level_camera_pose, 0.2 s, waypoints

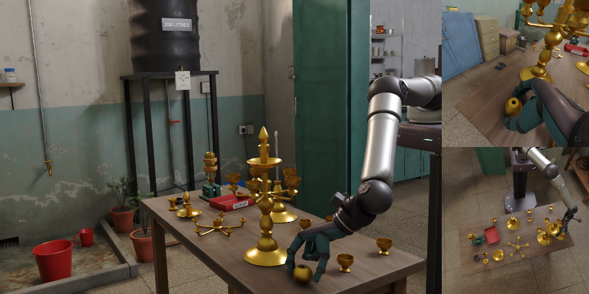R 174 437 863, -35 88 -31, -67 0 74, 51, tips 15 14 124, 24 80 126, 6 80 125, -10 40 66, -21 39 59. Base. Camera 462, -1 15 99, 100 5 0
R543609466465588469433500574051t500500500i500500500m500500500r500500500l500500500 B500500500

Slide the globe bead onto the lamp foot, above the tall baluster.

R543609466465588468433500574041t500506500i500495500m500495500
